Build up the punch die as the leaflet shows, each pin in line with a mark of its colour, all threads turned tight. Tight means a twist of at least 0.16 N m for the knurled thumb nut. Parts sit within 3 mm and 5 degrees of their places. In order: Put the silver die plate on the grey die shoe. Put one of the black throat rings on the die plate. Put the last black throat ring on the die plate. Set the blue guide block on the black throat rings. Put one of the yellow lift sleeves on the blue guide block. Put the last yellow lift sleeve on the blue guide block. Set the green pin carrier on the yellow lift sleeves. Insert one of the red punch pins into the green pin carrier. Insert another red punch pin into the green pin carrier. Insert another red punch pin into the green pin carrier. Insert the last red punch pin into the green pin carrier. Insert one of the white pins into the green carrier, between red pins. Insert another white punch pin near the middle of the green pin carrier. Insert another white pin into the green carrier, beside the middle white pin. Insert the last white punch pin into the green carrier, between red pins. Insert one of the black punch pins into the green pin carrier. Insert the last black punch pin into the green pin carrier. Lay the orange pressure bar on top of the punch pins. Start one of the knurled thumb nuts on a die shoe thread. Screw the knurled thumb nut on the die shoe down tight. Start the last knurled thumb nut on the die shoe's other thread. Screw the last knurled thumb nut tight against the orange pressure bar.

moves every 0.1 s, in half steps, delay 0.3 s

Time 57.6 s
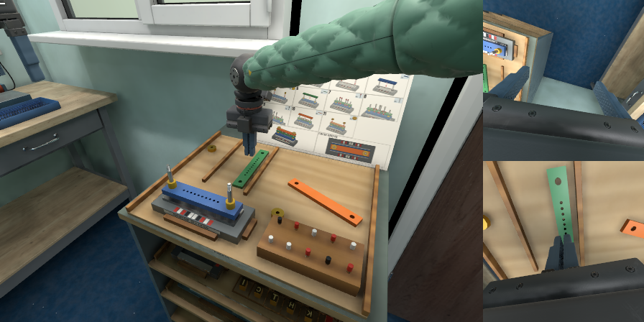C534 R504595395500600499592499461004e565502290 L393531369500600500407500537110e293474290

hold
hold
R501510498
R499520498
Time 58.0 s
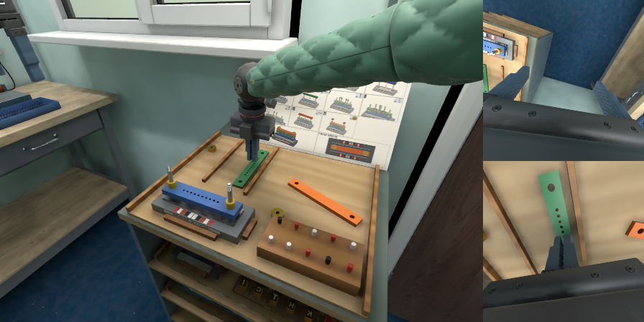C534 R505599395500600500590500456004e565503290 L393531369500600500407500537110e293474290

R499520498
R499514498
R501512498
R499510498
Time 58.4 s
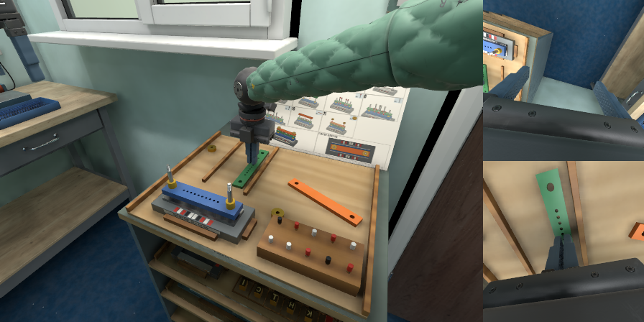C534 R505602395500600500590500456004e565504291 L393531369500600500407500537110e293474290

R496506499
R492502502
R488502503
R488500503
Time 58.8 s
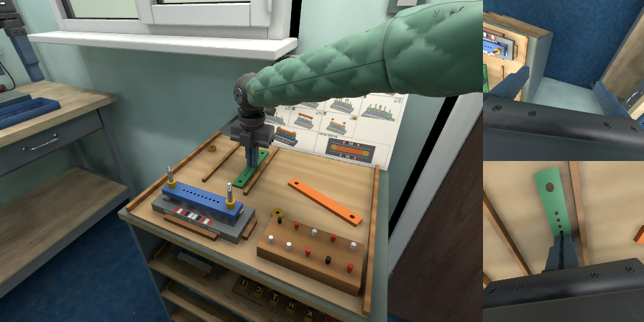C534 R505605396500600500590500456004e565506292 L393531369500600500407500537110e293474290

R492488502
R500474500500500500540
R504468501500500500540
R505472505501500502540
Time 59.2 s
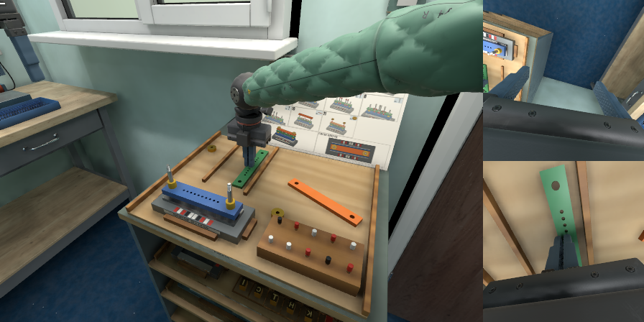C534 R503605397500600500590500456004e564506293 L393531369500600500407500537110e293474290

R505484503502500501524
hold
hold
hold
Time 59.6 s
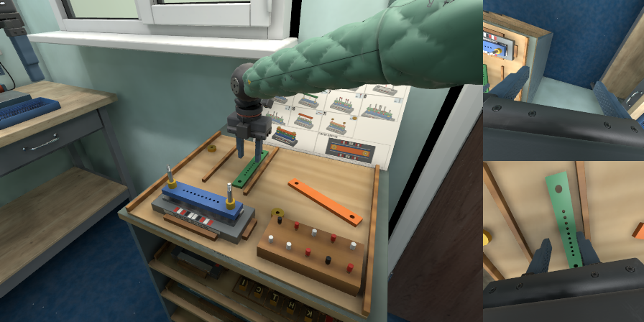C534 R503599398499600500590500456044e564505292 L393531368500600500407500537110e293474290

hold
hold
R503470497500500500488
R505446496
R509444493
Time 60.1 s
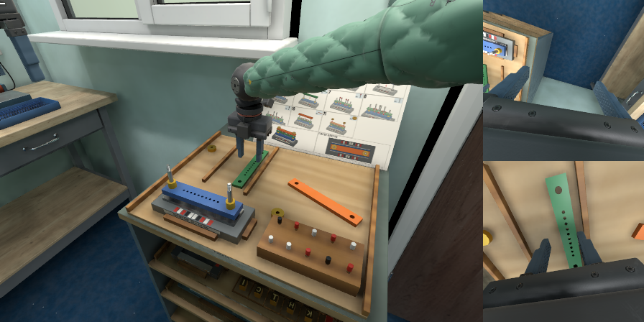C534 R503600398500600501590501456046e564504292 L393531369500600500407500537110e293474290

R509464493
R507506496e491512513
R505548496
R503562497
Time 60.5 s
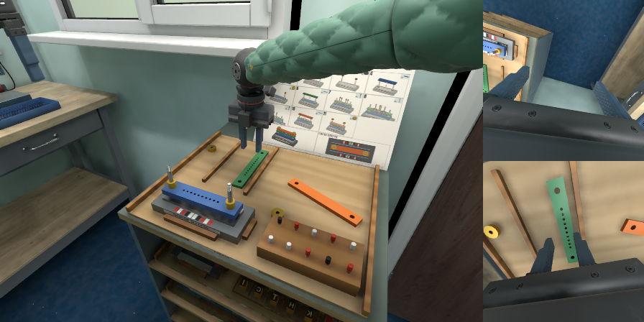C534 R504591397500600501590501456034e564501290 L393531368500600500407500537110e293474290

R503556497
R501542498
R499526498
R499514496
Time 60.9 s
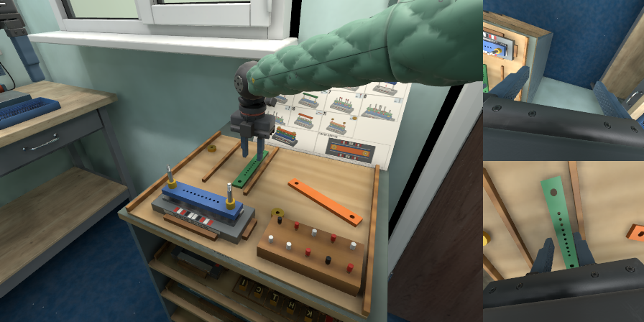C534 R505600397500600500590500456034e565504291 L393531369500600500407500537110e293474290

hold
hold
hold
R501496498500500500485
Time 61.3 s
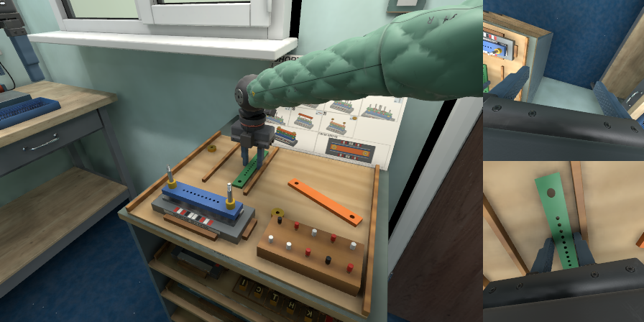C534 R505606397500600500590500456034e565507293 L393531369500600500407500537110e293474290

hold
hold
hold
hold
hold
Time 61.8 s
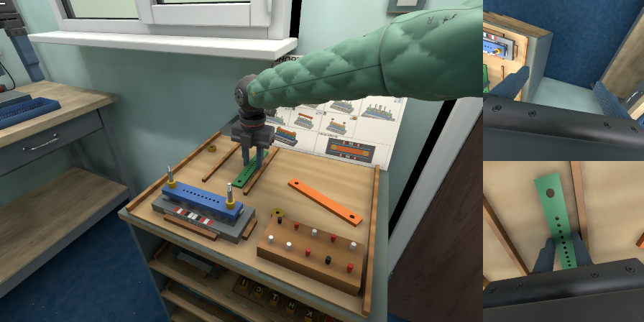C534 R505606397500600500590500456030e565507293 L393531369500600500407500537110e293474290

R501476498500494500500
R501456496500486500500
R498442492500476500500
R494440487500468500500
R488440480500464500500e499490496
R485442475500462500500e498486494
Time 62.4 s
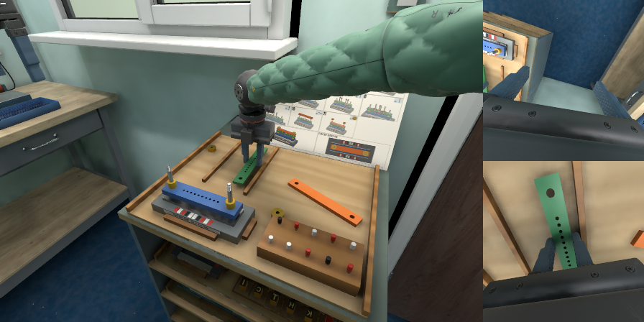C534 R505602397500600500592500461030e565506292 L393531369500600500407500537110e293474290

R481450470500462500500
R478456465500462500500
R474460462500464500500
R473466458500464500500
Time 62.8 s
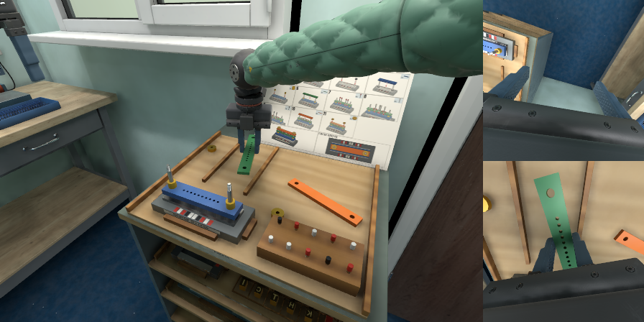C534 R503590393500600500599500486030e567501288 L393531369500600500407500537110e293474290

R471472456500464500500
R468474455500462500500
R470476454498464501500
R469478451498464501500e501498498
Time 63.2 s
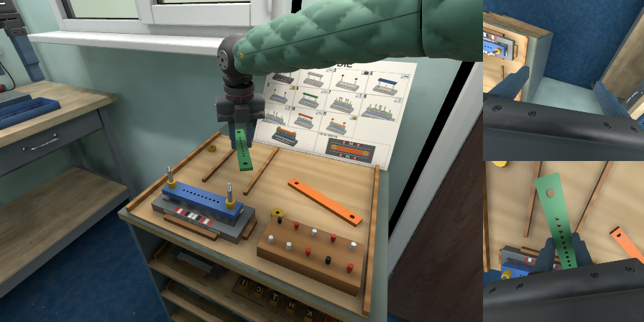C534 R496582384500600501598499519030e570497284 L393531369500600500407500537110e293474290

R470482452501464502500e501498498
R468482453501464502500
R467484451500462500500
R468484453500462500500
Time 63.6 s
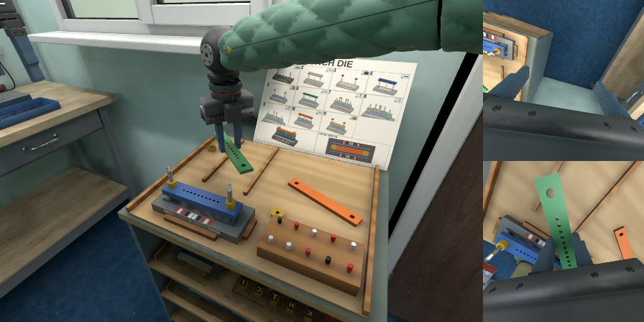C534 R490578376500600500591500542030e571496282 L393531369500600500407500537110e293474290

R468484453500464500500
R467484451500464500500
R467486451500462500500e495504505
R470490454498464501500e496504507
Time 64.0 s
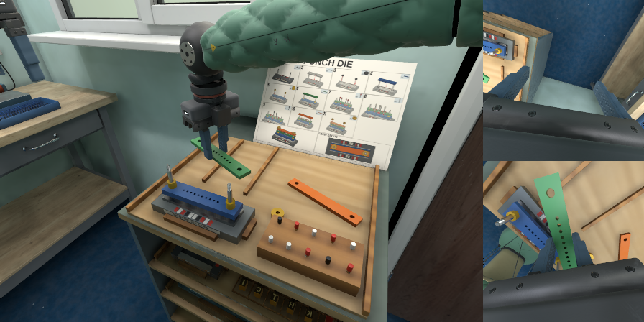C534 R483575366500600501575500566030e573495280 L393531369500600500407500537110e293474290

R476496461498470501500
R484502473500480500500
R492504486500490500500
R498498494
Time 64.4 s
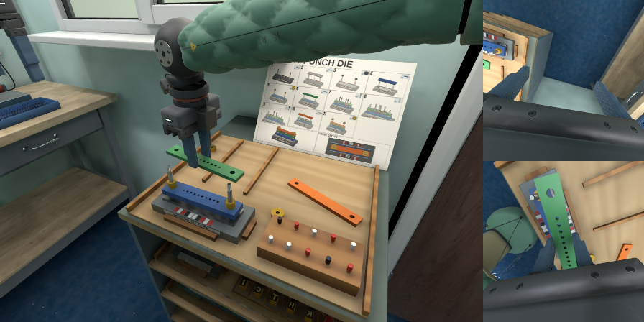C534 R475574356500600500553500585030e574494279 L393531369500600500407500537110e293474290

hold
hold
R501506498
R501520498
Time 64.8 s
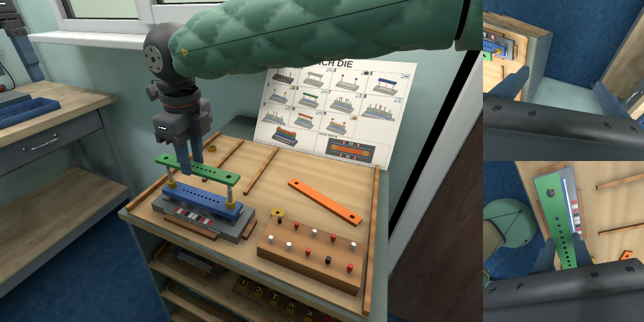C534 R473575352500600500545500589030e574495279 L393531369500600500407500537110e293474290

R501530498
R501530498
R501532498
R499534498500498500500
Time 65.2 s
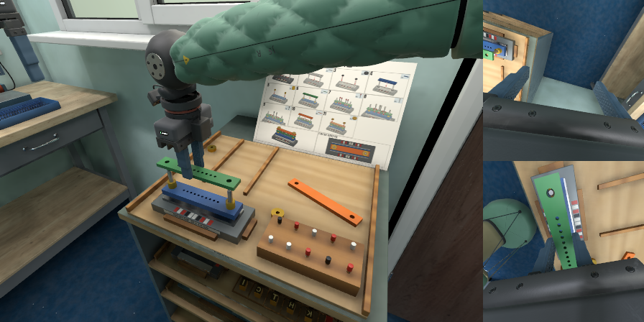C534 R473578352500600500545500589030e574496280 L393531369500600500407500537110e293474290

R501530498e492518517
R501520498
R501508498
hold
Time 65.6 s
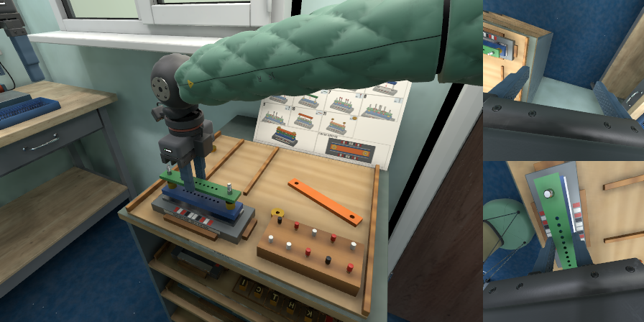C534 R473587352500600500544500590030e574501282 L393531369500600500407500537110e293474290

hold
R501498498500500500512
hold
hold
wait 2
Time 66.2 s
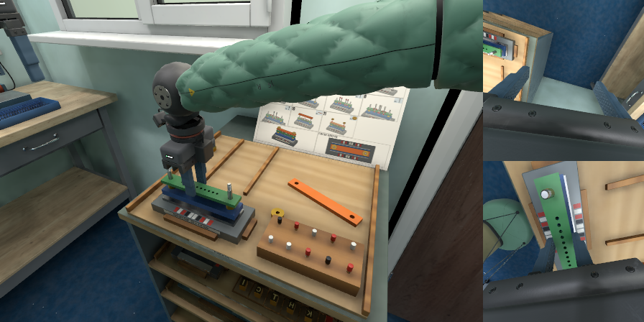C534 R473589352500600500544500590030e574501283 L393531369500600500407500537110e293474290

hold
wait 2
R503472497
R509446493500500500476
R531434485
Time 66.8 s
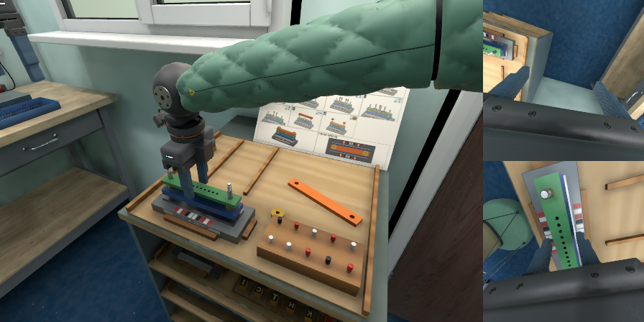C534 R473589352500600500544500590042e574501283 L393531369500600500407500537110e293474290

R557442475e537484456
R576462468e551494446
R589480462e560508441
R593490463500500500500e564516438
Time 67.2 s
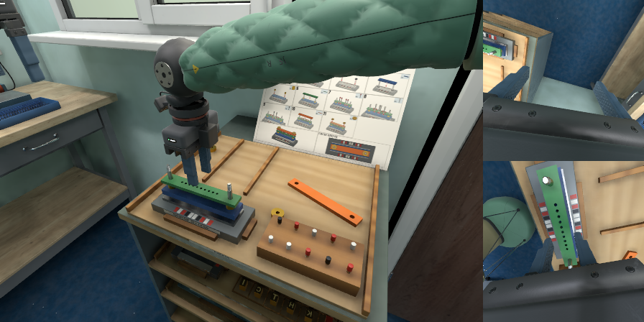C534 R478578351500600500544500590026e577498279 L392531369500600500407500537110e293474290

R595490462e563518436
R595490461e560520433
R592492459e557522432
R589504462e553528437
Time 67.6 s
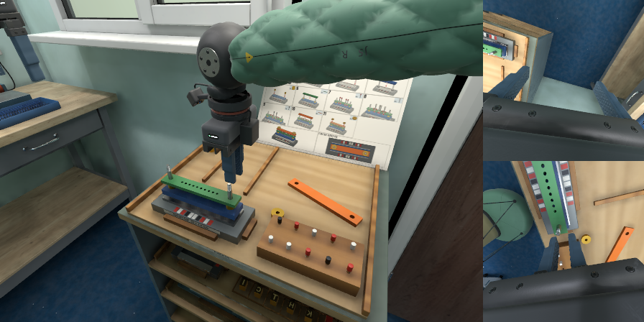C534 R497574343500600500544500590018e590498264 L393531369500600500407500537110e293474290

R584522466e549534445
R563554474e536540467
R543574482e526544488
R521566492e512534507
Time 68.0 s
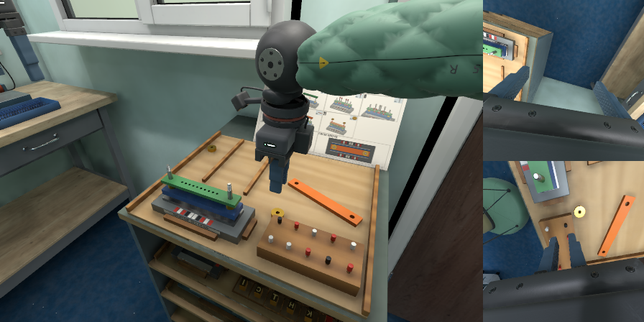C534 R517575335500600500544500590018e604502247 L393531368500600500407500537110e293474290

R505546496
R499522496
hold
hold
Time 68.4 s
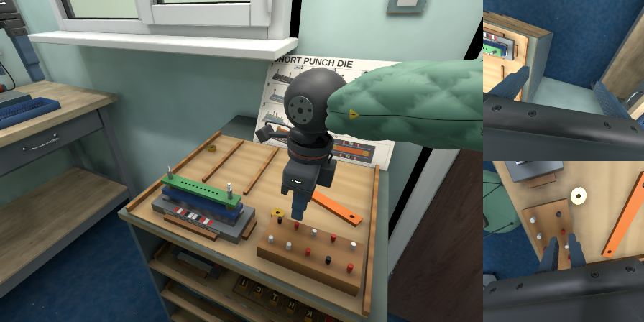C534 R525589332500600500544500590018e610509242 L393531369500600500407500537110e293475290

hold
R502510499
R502520499
R501522498
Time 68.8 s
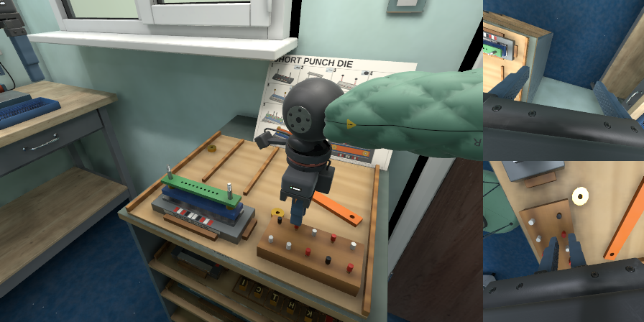C534 R525591332500600500544500590018e610511242 L393531369500600500407500537110e293475290

R501516498
R501508498
hold
hold
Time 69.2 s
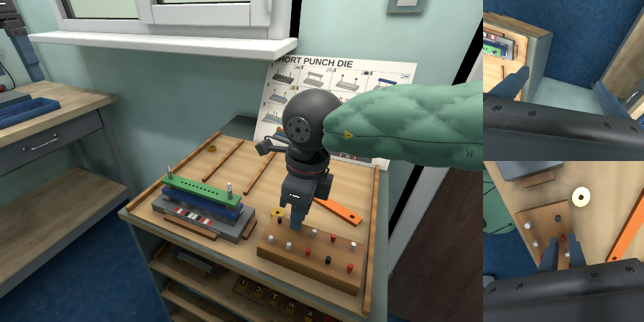C534 R525595332500600500544500590018e611513243 L393531369500600500407500537110e293474290

hold
R499498498500500500482
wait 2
R501496498
hold
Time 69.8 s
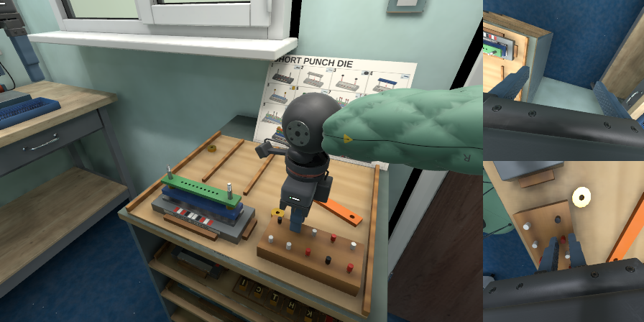C534 R525596332500600500544500590018e611513244 L393531369500600500407500537110e293474290

hold
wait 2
R501472498
R501442498e494478493
R501418498e491468490
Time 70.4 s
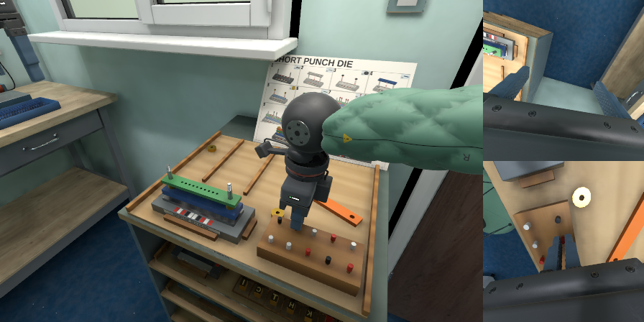C534 R525596332500600500544500590007e611513244 L393531369500600500407500537110e293474290

R497406497e490466493
R480406504e481464507
R460418513e468462528
R434444523e457466552
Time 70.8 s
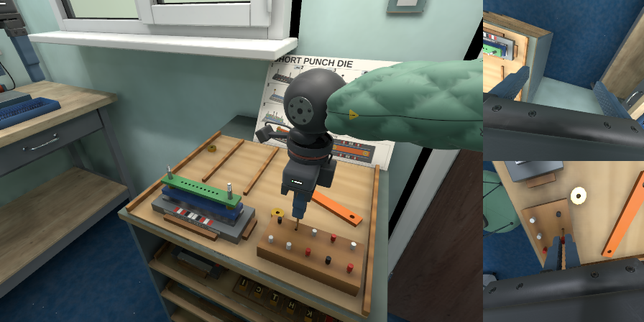C534 R525585332500600500544500590007e610508241 L393531369500600500407500537110e293475290

R415462528e447470569
R409470530e442474575
R409474530e439476571
R411478530e437480570
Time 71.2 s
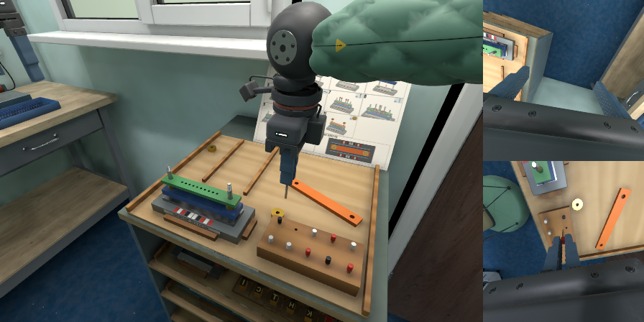C534 R516568335500600500544500590007e603500245 L393531368500600500407500537110e293475290

R412488527e439486569
R433522521e452504564
R456554515e470522554
R481558507e486528537
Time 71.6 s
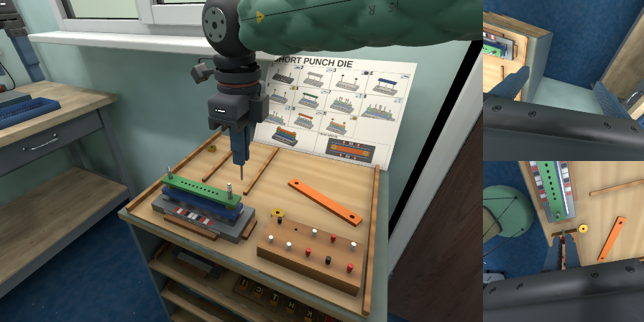C534 R496563343500600499544500590007e590493260 L393531369500600500407500537110e293475290

R496546499
R501524496
hold
hold
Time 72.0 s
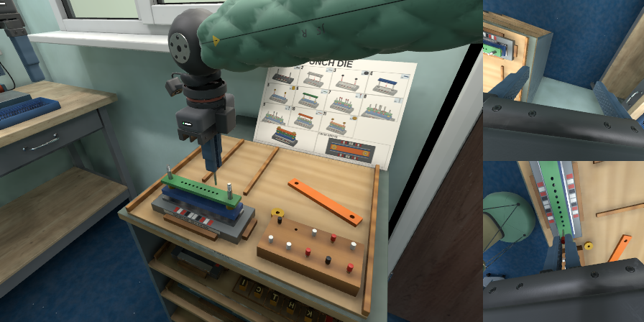C534 R485572347500600499544500590007e583494270 L393531369500600500407500537110e293474290

hold
hold
R502500499
R504502499
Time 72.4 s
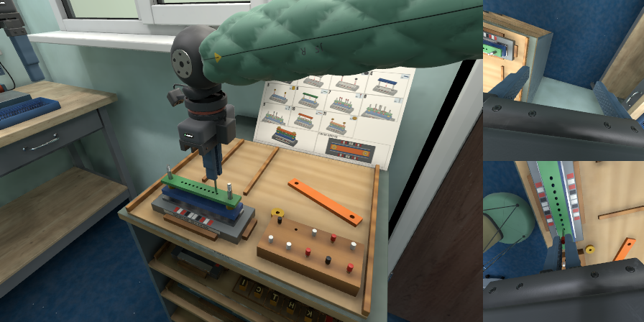C534 R485575346500600500544500590007e583496271 L393531368500600500407500537110e293474290

R501504498
R501506496
R501508496
R501510498
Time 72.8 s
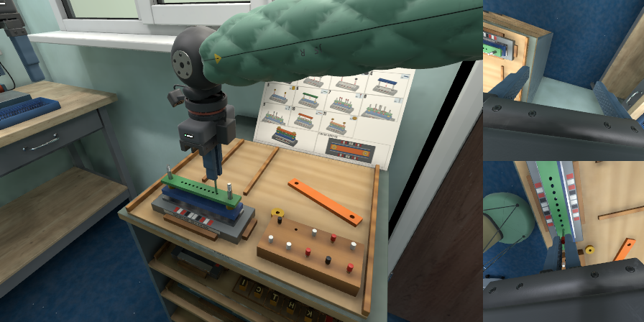C534 R485576347500600500544500590007e583496271 L393531369500600500407500537110e293474290

R501510498
R501508498
R501508498
R501508498
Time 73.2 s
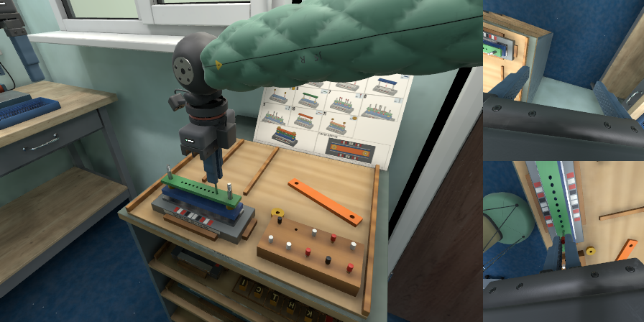C534 R485578347500600500544500590007e583497271 L393531369500600500407500537110e293474290

R499508498
R499508498
R501508498
R501508498
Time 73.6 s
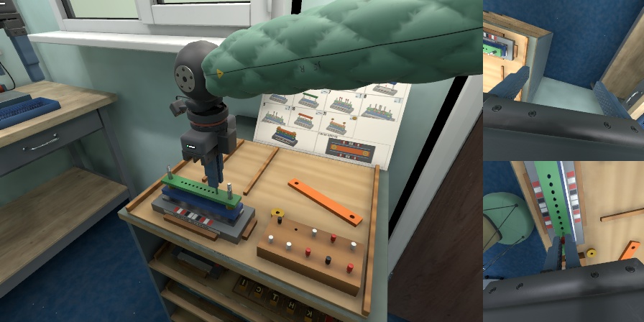C534 R485581347500600500544500590007e583498272 L393531369500600500407500537110e293474290

R501508498
R501508498
R501508498
R501508498
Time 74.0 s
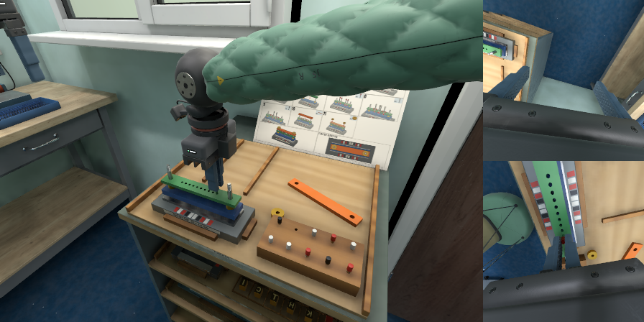C534 R485583347500600500544500590007e584499273 L393531369500600500407500537110e293474290

hold
hold
hold
R499498498502500499510
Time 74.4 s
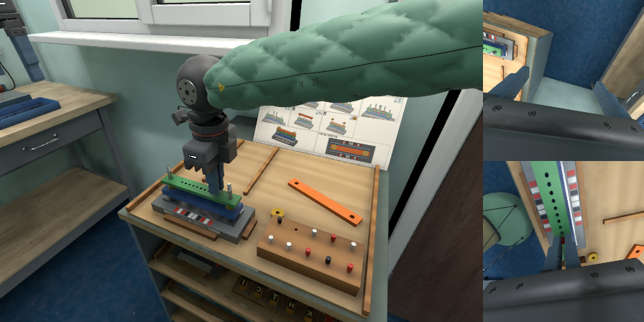C534 R485586347500600500544500590007e584501273 L393531369500600500407500537110e293474290

hold
hold
hold
hold
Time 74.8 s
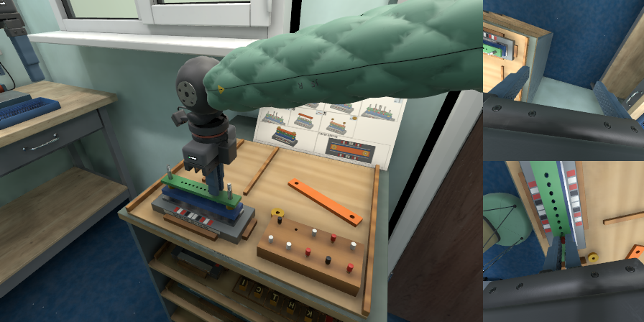C534 R485586347500600500544500590017e584501273 L393531369500600500407500537110e293474290

hold
R501468498e496490499
R505442495e497480490
R515438485e507482479
R532452474e522492469
R559478458e545504452
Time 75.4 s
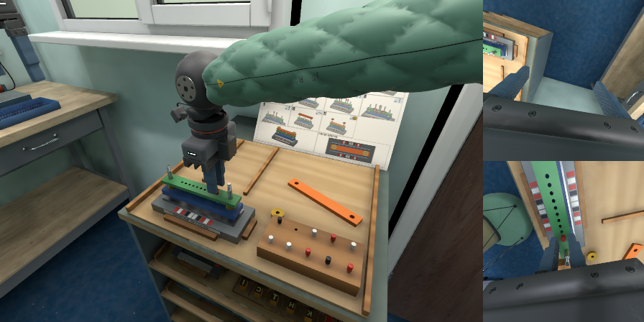C534 R485582347500600500544500590017e583499273 L393531369500600500407500537110e293474290

R580502444e561516437
R586518438e564528434
R586524438e565532429
R584526439e561534429
